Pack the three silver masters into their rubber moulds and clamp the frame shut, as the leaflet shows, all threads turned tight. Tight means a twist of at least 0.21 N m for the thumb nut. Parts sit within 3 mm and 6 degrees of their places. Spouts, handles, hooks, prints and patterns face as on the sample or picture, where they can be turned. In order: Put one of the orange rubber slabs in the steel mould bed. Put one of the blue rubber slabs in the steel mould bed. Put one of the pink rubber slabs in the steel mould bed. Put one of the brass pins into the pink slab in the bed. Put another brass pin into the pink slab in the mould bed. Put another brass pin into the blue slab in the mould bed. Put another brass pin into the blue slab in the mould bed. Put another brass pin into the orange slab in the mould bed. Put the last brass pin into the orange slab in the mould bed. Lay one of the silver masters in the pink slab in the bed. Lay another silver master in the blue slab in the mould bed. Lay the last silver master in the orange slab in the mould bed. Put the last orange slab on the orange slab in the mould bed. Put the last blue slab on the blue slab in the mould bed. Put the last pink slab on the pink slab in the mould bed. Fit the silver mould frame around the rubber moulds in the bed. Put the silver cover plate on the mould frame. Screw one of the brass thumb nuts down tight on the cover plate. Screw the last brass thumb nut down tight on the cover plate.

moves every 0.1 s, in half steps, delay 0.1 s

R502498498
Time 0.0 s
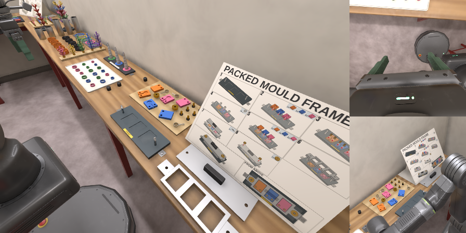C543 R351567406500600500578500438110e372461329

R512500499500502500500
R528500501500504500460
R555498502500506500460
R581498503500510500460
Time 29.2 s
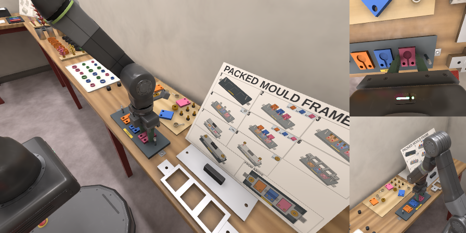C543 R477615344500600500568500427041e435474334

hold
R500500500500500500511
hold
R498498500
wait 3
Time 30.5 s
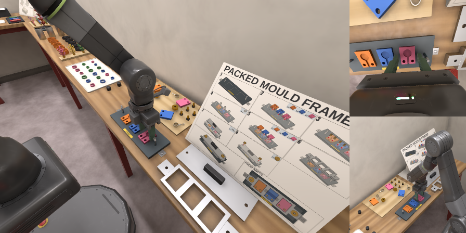C543 R478610344500600500568500427052e433472332

R548460551
R561476561
R568488567
R568494569
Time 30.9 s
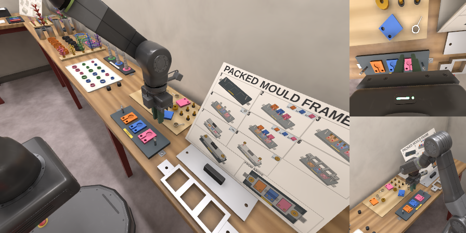C543 R489602356500600500568500427018e433472334

R564500567
R561502561
R552502552
R541504542
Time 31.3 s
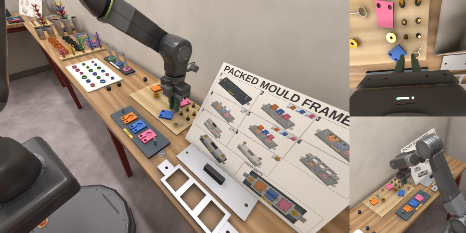C543 R503602370499600500568500427018e441480341

R527506529
R518506520
R509508511
R505510506
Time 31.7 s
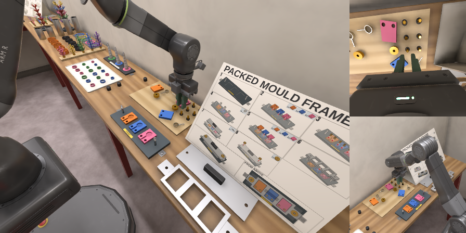C543 R509604376500600500568500427018e445485346

R500506502
R498502500
hold
hold
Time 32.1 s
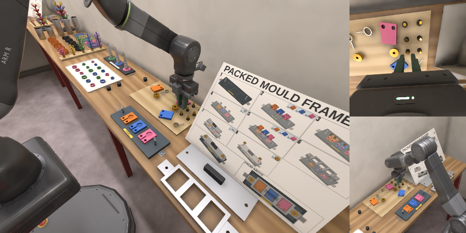C543 R510606377500600500568500427018e446487347

hold
R498514498
R498530498
R498534500
R498526500
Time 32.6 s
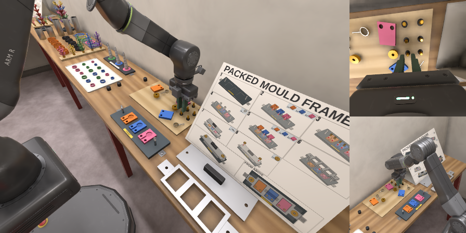C543 R510610377500600500568500427018e447488348

R498514498
R498504498
hold
R500498500500500500483
hold
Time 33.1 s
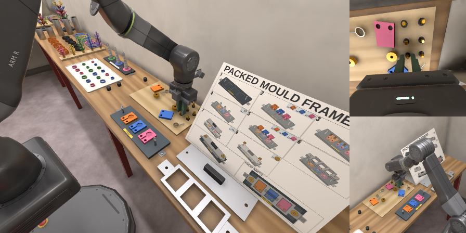C543 R510613377500600500568500427018e449490349

hold
hold
hold
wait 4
R498488500
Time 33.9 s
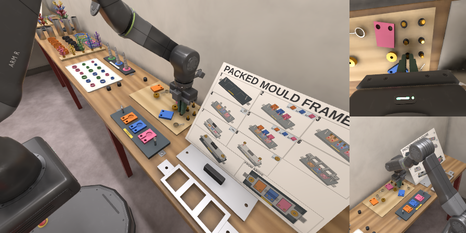C543 R510613377500600500568500427008e449490349

R494474497
R476462481
R455460461
R435468445
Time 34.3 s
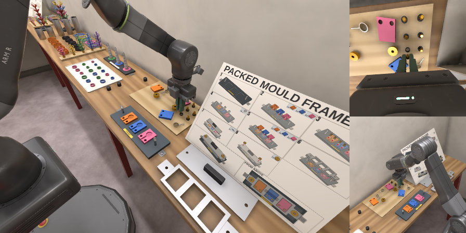C543 R507607374500600500568500427008e446487347

R424482434
R420492431
R420496431
R420498433
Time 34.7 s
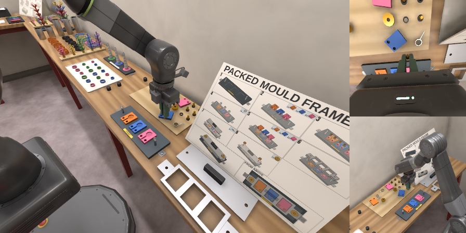C543 R491604360500600500568500427008e436476338

R424502436
R437504445
R451506455
R466508470
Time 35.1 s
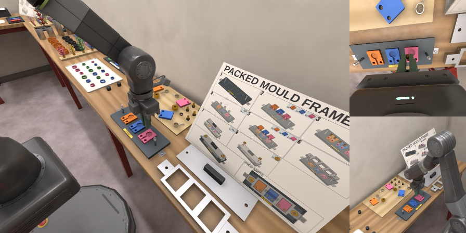C543 R476604347500600500568500427008e428469331

R478510482
R487512491
R493514495
R498510498
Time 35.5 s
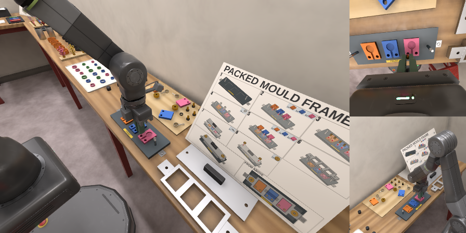C543 R472607343500600500568500427008e427468330

R498506500
R498502500
hold
hold
R500506498
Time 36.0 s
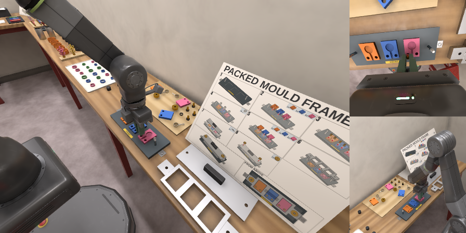C543 R472609343500600500568500427008e428469331

R500512498
R498514498
R498514500
R498514500
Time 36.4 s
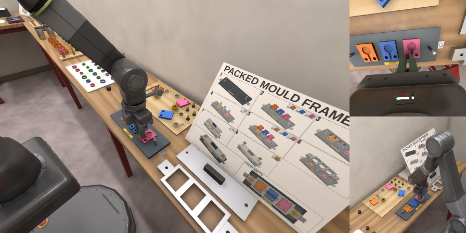C543 R472611343500600500568500427008e430470332

R498514500
R498512500
hold
hold
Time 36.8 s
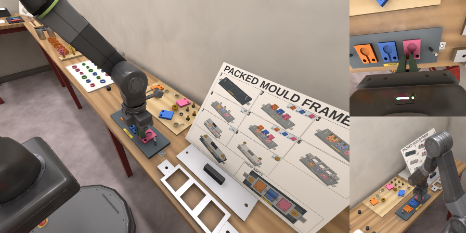C543 R472613343500600500568500427008e431471333

R498504498
R498500498500500500510
R498500498500500500508
R500498500
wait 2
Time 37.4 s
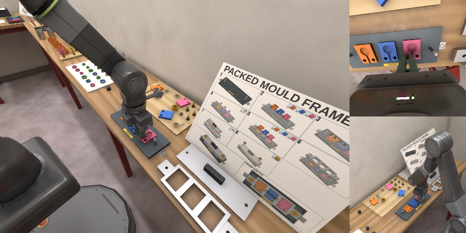C543 R472612343500600500568500427008e431471333

hold
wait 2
R498490498
R500478500500500500503
R517462510
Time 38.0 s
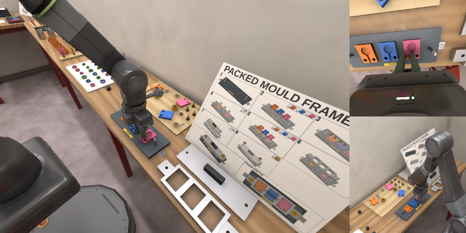C543 R472611343500600500568500427016e431471333

R541454524
R565462537
R580476547
R588490552
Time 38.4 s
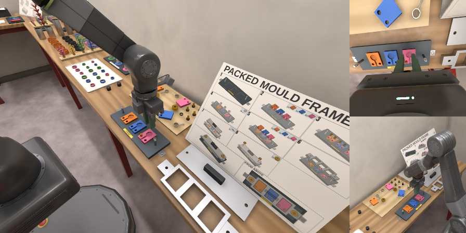C543 R483603350500600500568500427019e429470331

R590496552
R590498552
R586500551
R573502544
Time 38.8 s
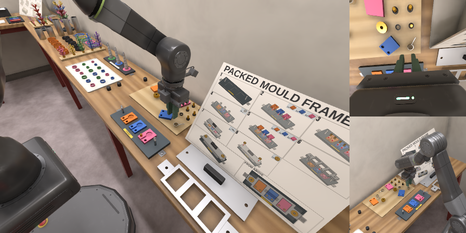C543 R503602361499600500568500427019e440477337

R560504535
R543506525
R528508517
R515508510
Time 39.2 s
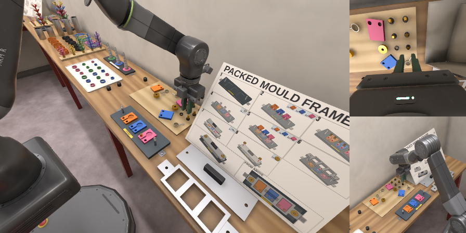C543 R515604368499600500568500427019e448485342

R509508505
R502506502
R498504500
hold
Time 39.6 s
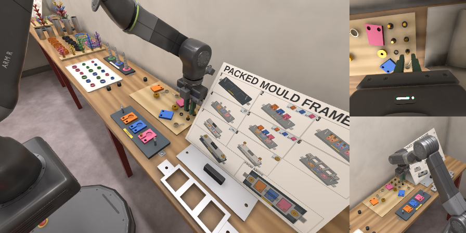C543 R517605370499600500568500427019e450488343

hold
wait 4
R498496498
hold
R498498500
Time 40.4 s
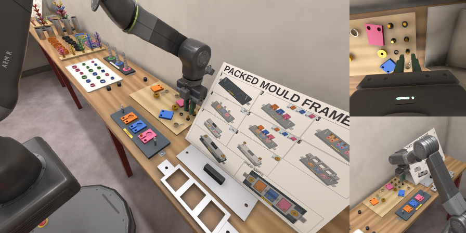C543 R517605370500600500568500427019e450488343

hold
R498502500
R498514498
R500528498
R500532500
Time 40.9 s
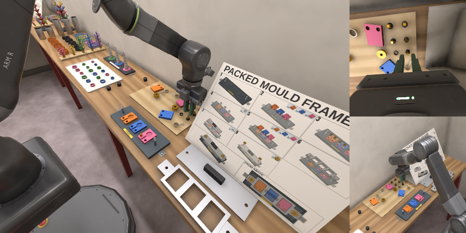C543 R517608370500600500568500427019e451489344

R498528500
R498514500
R498502498
hold
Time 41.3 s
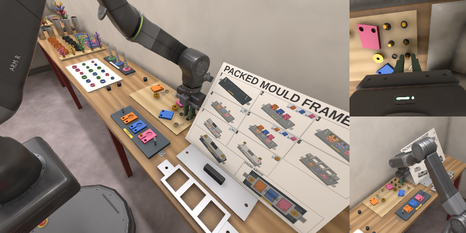C543 R517613370499600500568500427019e453492345

R498498500500500498481
hold
R498500500
hold
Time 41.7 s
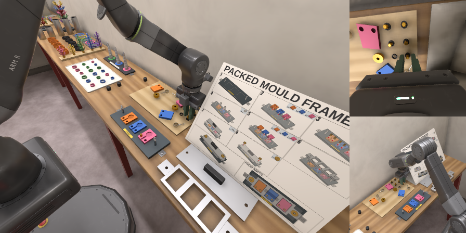C543 R517613370500600500568500427018e453491345

hold
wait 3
R498486498
R494474497
R476462483
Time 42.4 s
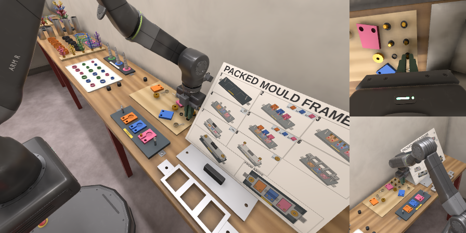C543 R517612370500600500568500427008e452491345

R452458465
R432466447
R419480439
R414492435
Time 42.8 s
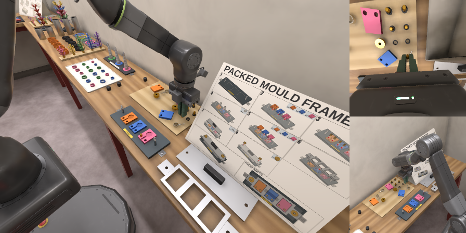C543 R508604363501600500568500427008e445482339

R414496435
R416500437
R421502441
R432504449
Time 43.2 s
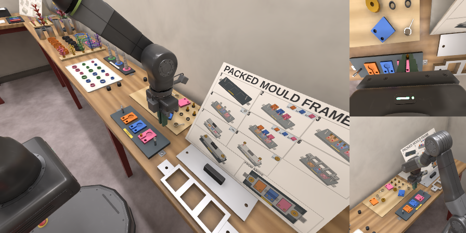C543 R490604349501600500568500427008e434472331

R445506460
R463508472
R476510483
R487512491
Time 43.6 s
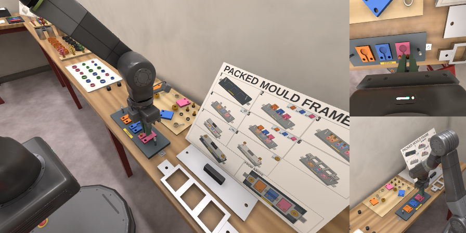C543 R478605340500600500568500427008e429468327

R493514495
R496510496
R498506500
hold
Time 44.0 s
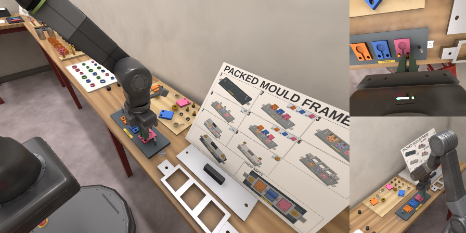C543 R476608338500600500568500427008e430469328

hold
hold
R500504498
R500512498
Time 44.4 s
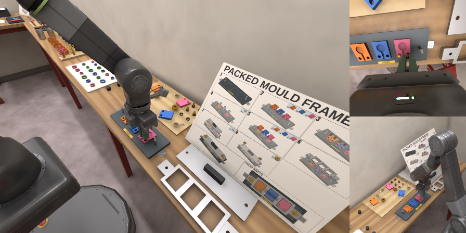C543 R476608338500600500568500427008e431469328

R498516500
R498514500
R498514500
R498516498
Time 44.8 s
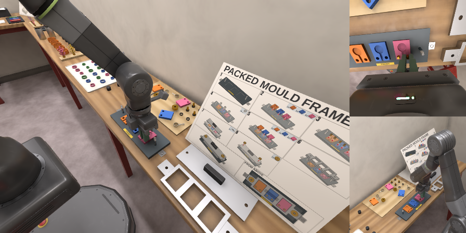C543 R476611338500600500568500427008e433471330

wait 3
R498502500
R498500500500500500510
R498498500500500500508
hold
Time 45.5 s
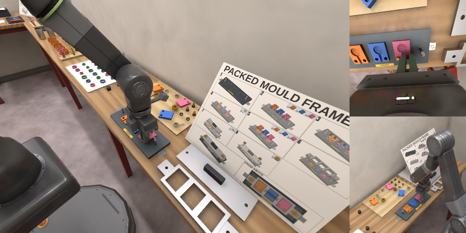C543 R476612338500600500568500427008e434472330

hold
hold
hold
R498490498
R500480502
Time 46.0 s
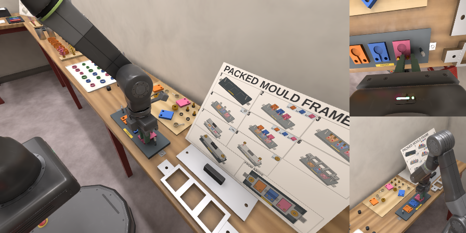C543 R476612338500600500568500427016e434472330

R512466515500500500503
R528458531
R546462551
R560474568
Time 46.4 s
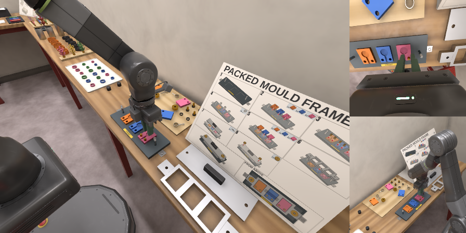C543 R481605343500600500568500427016e430469329

R567486575
R567492577
R567496575
R567498575
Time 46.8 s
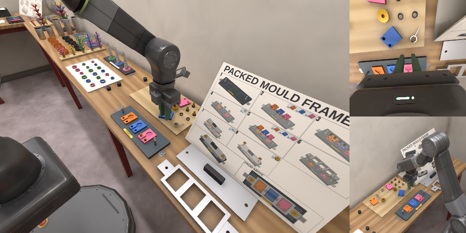C543 R495602360500600500568500427019e435474335

R567500575
R564500571
R555502560
R544504551
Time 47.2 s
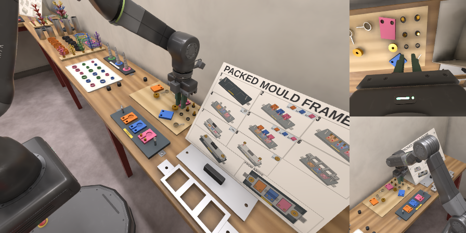C543 R510602376500600499568500427019e444484344

R530506537
R519508524
R510508513
R505510506
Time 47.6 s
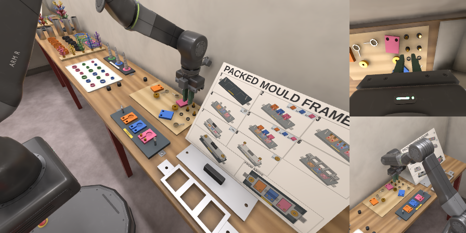C543 R516604383500600500568500427019e449490349

R502506502
R500502500
hold
hold
R500516498
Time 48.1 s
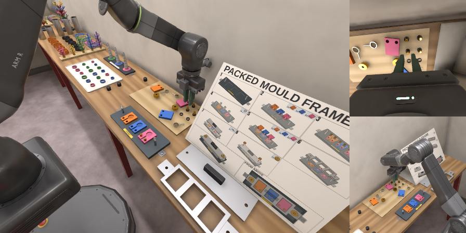C543 R517605384500600500568500427019e450492350

R500530500
R500534500
R498526500
R498516498
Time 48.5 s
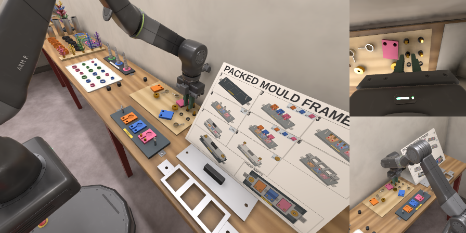C543 R517611384500600500568500427019e451495352

hold
hold
R498496500500500500481
R498498500
hold
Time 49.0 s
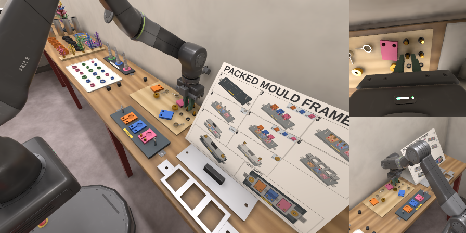C543 R517613384500600500568500427019e452496352

hold
hold
hold
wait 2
R498486498
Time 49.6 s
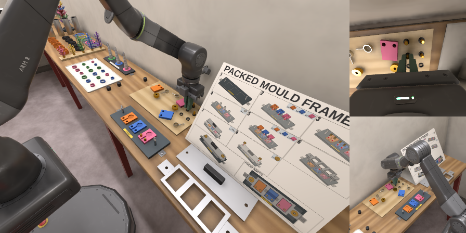C543 R517613384500600500568500427008e452496352

R494474497
R474462483
R450460467
R429466456
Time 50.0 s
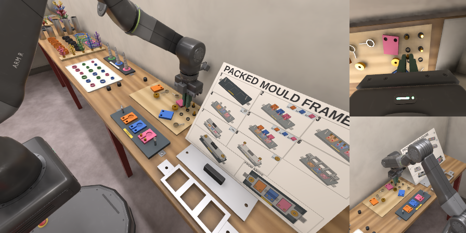C543 R514607381500600500568500427008e449492350

R416482447
R411492444
R411496442
R409498442
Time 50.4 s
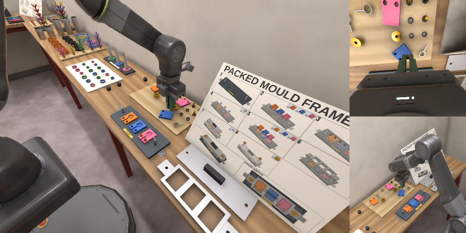C543 R496604370500600500568500427008e439480343

R409498444
R413500445
R417502447
R431504456
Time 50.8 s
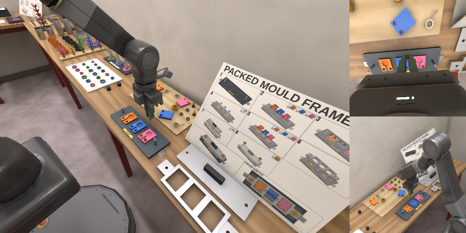C543 R477604358500600500568500427008e428471336

R446506464
R463508476
R476510485
R487512491
